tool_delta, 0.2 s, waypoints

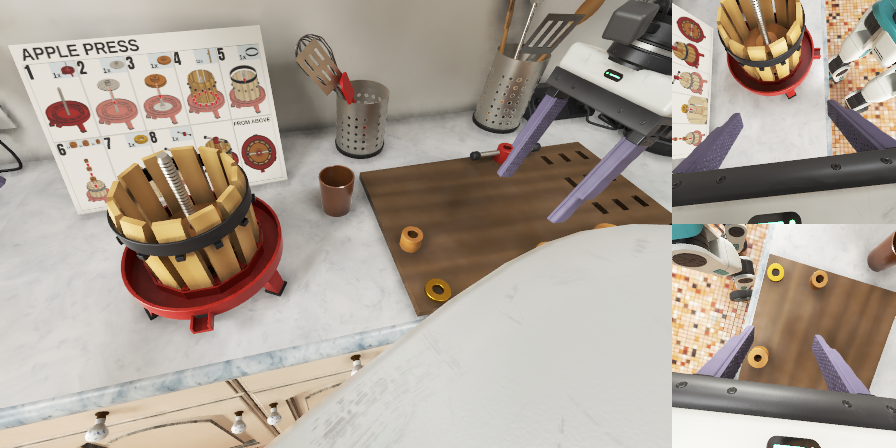R 274 289 325, -23 97 -9, -34 0 94, 88. L -380 234 211, 48 86 17, 34 0 -94, 128. Base. Head -37 48. Camera 453, 0 74 67, 100 0 0

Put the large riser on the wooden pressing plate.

R437484503500499500492 L500500500500500500500 B500500500
